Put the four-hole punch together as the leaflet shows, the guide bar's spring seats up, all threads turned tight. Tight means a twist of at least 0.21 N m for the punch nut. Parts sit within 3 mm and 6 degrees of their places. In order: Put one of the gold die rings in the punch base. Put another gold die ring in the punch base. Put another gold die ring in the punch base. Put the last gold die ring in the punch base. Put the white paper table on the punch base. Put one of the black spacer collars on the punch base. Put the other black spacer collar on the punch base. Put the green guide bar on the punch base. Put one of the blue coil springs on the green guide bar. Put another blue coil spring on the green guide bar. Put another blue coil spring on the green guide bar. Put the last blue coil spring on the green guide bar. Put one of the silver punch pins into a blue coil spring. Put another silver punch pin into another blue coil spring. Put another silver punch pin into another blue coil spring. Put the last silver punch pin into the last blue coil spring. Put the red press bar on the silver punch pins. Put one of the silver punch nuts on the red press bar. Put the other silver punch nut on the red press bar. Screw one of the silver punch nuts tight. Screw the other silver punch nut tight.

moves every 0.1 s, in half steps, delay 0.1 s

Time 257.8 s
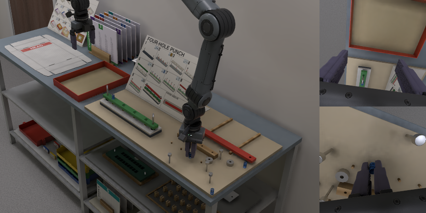C533 R535777597500600500405500531012e548634585 L409727742500600500574500567094e353616787

R465462585500494500500
R457468587500494500500
R453472587500494500500
R451476586
R449478585500496502500
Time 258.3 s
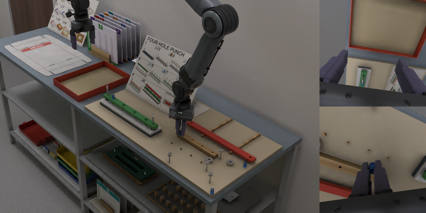C533 R524767620500600500403500526012e550632585 L409726742500600500574500567094e353616787

R444480584500494500500e495538524
R442482582500494500500
R437484581500496500500
R434486578500496500500
R430488575500496500500
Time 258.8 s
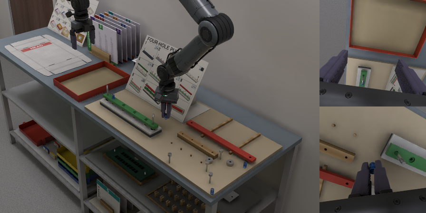C533 R509761643500600500402500521012e548643591 L409726742500600500574500567094e353616787

R429488573500496500500
R426492569500496500500e469558542
R424494568e462558548
R423498566496498501500e445562544
R418502561490500502500e422564544
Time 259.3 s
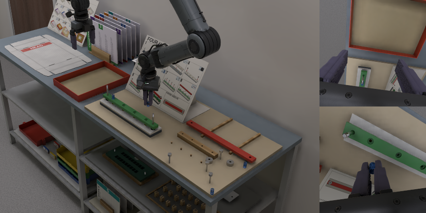C533 R489758663500600500402500518012e539659602 L409726742500600500574500567094e353616787

R416506560488500503500
R416512553488500503500
R424526543490500502500
R439538535490500502500
R464540521490500500500
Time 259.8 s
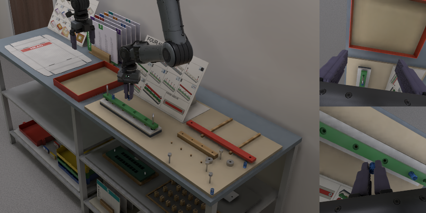C533 R466762678498599490402500518012e516674616 L409726742500600500574500567094e353616787

R485532506490500502500
R500518498494500501500
hold
hold
hold
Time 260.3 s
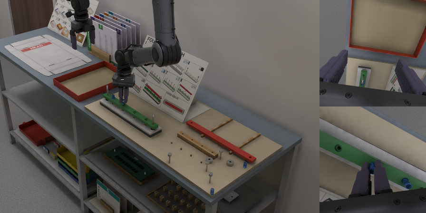C533 R462769680497599483402500518012e508677622 L409726742500600500574500567094e353616787

hold
hold
hold
R502500501
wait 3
R498508500
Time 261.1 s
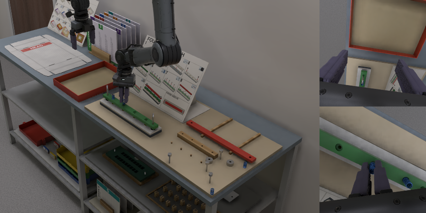C533 R462769681497599483402500518012e508677622 L409726742500600500574500567094e353616787

R498514500
R499510502
R501506504
R501504504
R501502504502500500500
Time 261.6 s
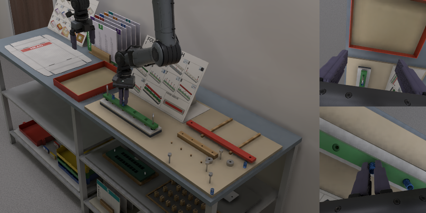C533 R462771681497599483402500518012e508678623 L409726742500600500574500567094e353616787

R500502502512500499500
R500502500520500497500
R500502498520500497500
R500502498518500498500
R500502498
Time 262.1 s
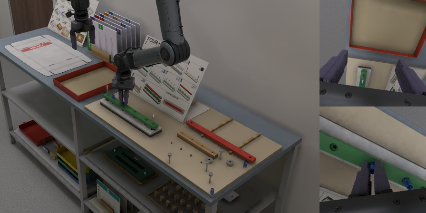C533 R462772681499600495402500518012e517676625 L409726742500600500574500567094e353616787

R500502498504500499500
hold
hold
R500502498498500500511
hold
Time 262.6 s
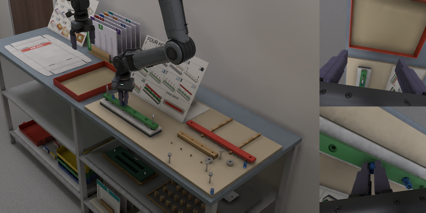C533 R462772681500600500402500518012e521676626 L409726742500600500574500567094e353616787

hold
hold
hold
hold
R500496502
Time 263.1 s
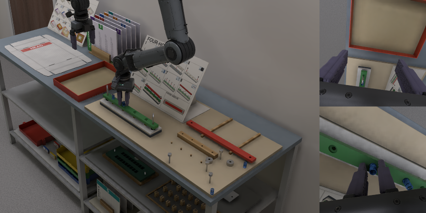C533 R462772681500600500402500518023e521676626 L409726742500600500574500567094e353616787

R500484500
R503472497
R517468486500508500500
R537470473500516500504
R559476457500520500500
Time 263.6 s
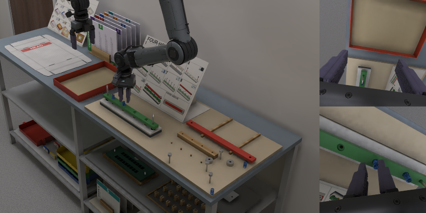C533 R464766679500600500402500522023e523674622 L409726742500600500574500567094e353616787

R579482444500522500500e553458438
R585486436500520500500e556450435
R588488438500518498500e547444433
R585492436500518500500
R585494436500518500500
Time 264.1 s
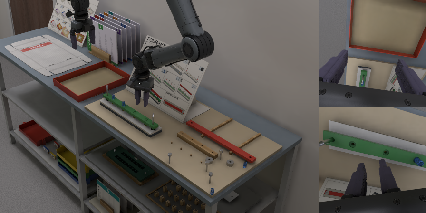C533 R486761663500600500408500540027e535663605 L409726742500600500574500567094e353616787

R587496436500518500500
R588496438500516500500e539436458
R585496436500516500500e539436466
R588498438500516498500e534436469
R585500436500516500500e528438473
